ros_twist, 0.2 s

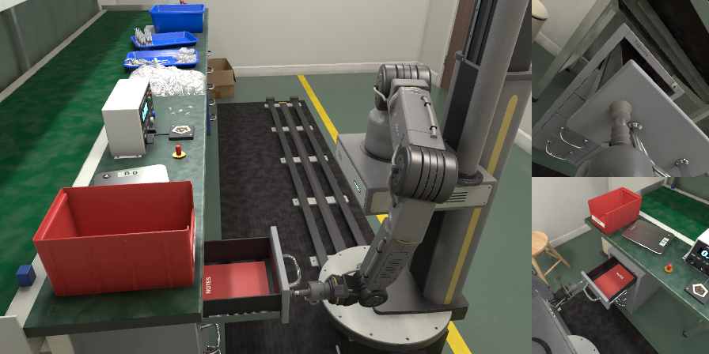R 375 269 55, 100 0 0, 0 -53 85, 0. Base. Camera 505 952 801, -10 -85 -52, -99 11 0

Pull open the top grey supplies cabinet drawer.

twist: {linear: {x: -0.164, y: 0.000, z: 0.000}, angular: {x: 0.01, y: 0.00, z: -0.01}}
gripper: {position: 0.000}
cmd_vel: {linear: {x: 0.000, y: 0.000}, angular: {z: 0.00}}
